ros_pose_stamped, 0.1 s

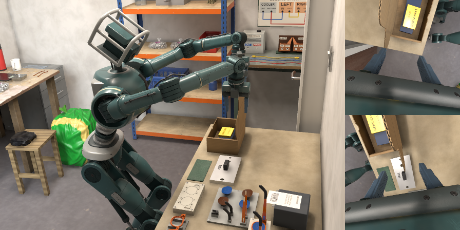R 566 -113 250, 2 11 -99, 98 -19 0, 70. L 570 185 270, -5 -25 -97, -98 19 0, 69. Base. Camera 542 -1665 940, -15 90 -42, 99 14 -6
right_pose: {position: {x: 0.5662, y: -0.1130, z: 0.2498}, orientation: {x: -0.770, y: -0.636, z: -0.045, w: 0.037}}
right_gripper: {position: 0.0698}
left_pose: {position: {x: 0.5703, y: 0.1854, z: 0.2696}, orientation: {x: 0.633, y: -0.764, z: 0.079, w: 0.099}}
left_gripper: {position: 0.0689}
base: {forward: 0.0000, left: 0.0000, turn_left: 0.000}

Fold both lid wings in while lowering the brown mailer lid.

right_pose: {position: {x: 0.5665, y: -0.1134, z: 0.2495}, orientation: {x: -0.770, y: -0.636, z: -0.045, w: 0.037}}
left_pose: {position: {x: 0.6086, y: 0.1838, z: 0.2475}, orientation: {x: 0.632, y: -0.762, z: 0.089, w: 0.108}}
base: {forward: 0.0001, left: 0.0000, turn_left: 0.000}
